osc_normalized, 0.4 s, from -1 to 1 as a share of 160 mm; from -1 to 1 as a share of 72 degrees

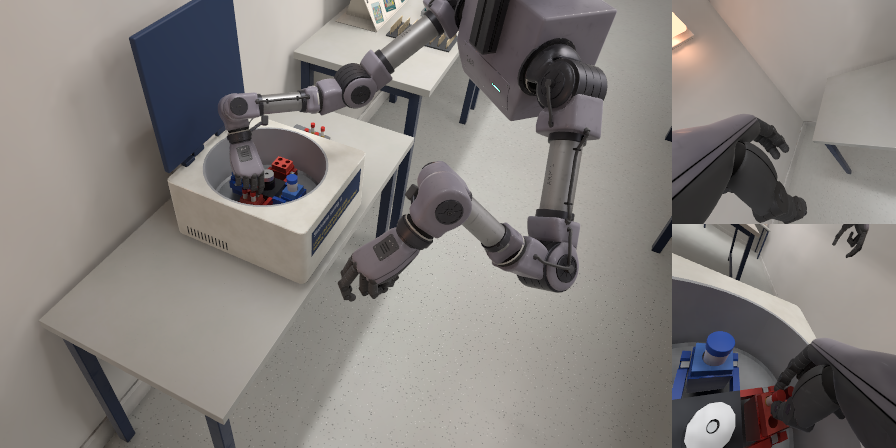R 606 -162 179, 1 -2 -100, -9 100 -2, 4, tips 15 32 124, 21 57 125, 5 45 63, -12 43 55, -28 40 51. L 504 400 401, 0 1 -100, -100 0 0, 62, tips 15 -8 125, 24 -85 125, 5 -85 126, -11 -40 66, -27 -38 59. Base. Camera 785 957 1183, -25 -66 -71, -95 31 4

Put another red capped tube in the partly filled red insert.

[0.000, -0.006, 0.099, 0.000, 0.000, 0.000, 0.87, -0.011, -0.048, 0.010, 0.004, 0.051, 0.014, 0.000, 0.000, 0.000, 0.000, 0.000, 0.000, 0.000, 0.000, 0.000, 0.000, 0.000, 0.000, 0.000, 0.000, 0.000, -0.28, 0.000, 0.000, 0.000, 0.000, 0.000, 0.000, 0.000, 0.000, 0.000, 0.000, 0.000, 0.000, 0.000, 0.000, 0.000, 0.000, 0.000, 0.000]
